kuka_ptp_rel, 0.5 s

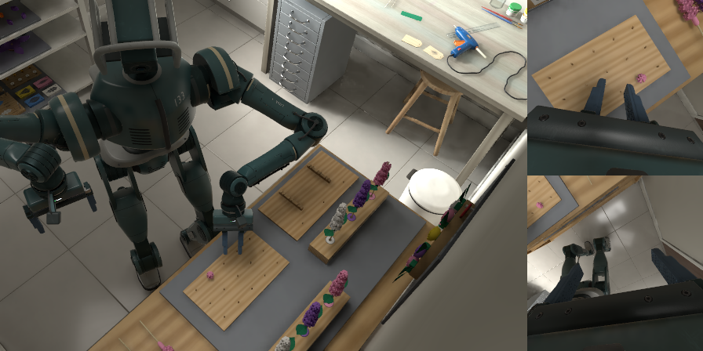R joints -2 121 31 117 -49 98 -141, 313 -314 385, 0 0 -100, 0 -100 0, 110. L joints 73 37 -88 119 -134 72 60, 456 51 114, 48 -25 -84, -47 -88 0, 31. Torso joints 377. Base. Camera 980 -279 1369, -46 35 -82, 51 85 8

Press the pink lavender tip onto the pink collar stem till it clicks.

R: PTP_REL {A1 -0.02, A2 0.05, A3 0.03, A4 0.01, A5 0.03, A6 -0.02, A7 0.03}
L: PTP_REL {A1 -2.64, A2 -13.62, A3 -1.01, A4 -10.01, A5 -4.31, A6 1.84, A7 3.38}
